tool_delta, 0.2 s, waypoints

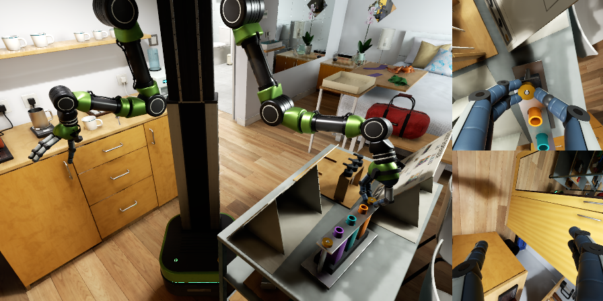R -645 546 822, -45 77 -46, -29 -61 -74, 126, tips 0 -75 146, 12 74 147, -12 74 147. L 472 592 644, -1 100 2, 33 2 -94, 17, tips 0 18 143, 12 -18 146, -12 -15 145. Base. Camera 744, 0 53 85, 100 0 0

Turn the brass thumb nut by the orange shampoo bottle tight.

R500500500i500500500m500500500 L500499499499500576485t500490497i500512496m500508498 B500500500
